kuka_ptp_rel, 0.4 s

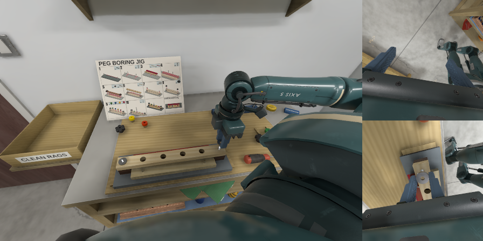R joints 85 96 -88 140 -92 89 -19, 268 -346 124, 0 -1 -100, -89 45 0, 27. L joints 47 113 -32 108 111 -102 4, 271 514 289, 0 0 -100, 0 -100 0, 110. Torso joints 425. Base. Head -36 42. Camera 97 -49 500, 60 -44 -67, -59 -81 0

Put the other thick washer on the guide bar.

R: PTP_REL {A1 -2.85, A2 -0.28, A3 -2.35, A4 -0.43, A5 -3.77, A6 -3.56, A7 0.08}
R: GRIP(0.0)
